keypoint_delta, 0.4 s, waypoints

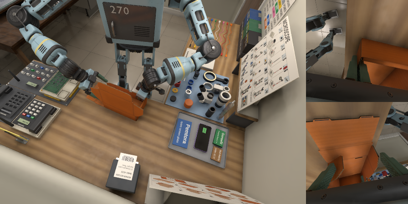R -242 764 555, 62 79 -1, 16 -12 98, 108. L -23 774 514, -26 96 12, -41 0 -91, 3. Base. Camera 1612, 6 85 53, 100 -7 0

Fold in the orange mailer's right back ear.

R514507513490483491497520428 L500500500501501503498501495
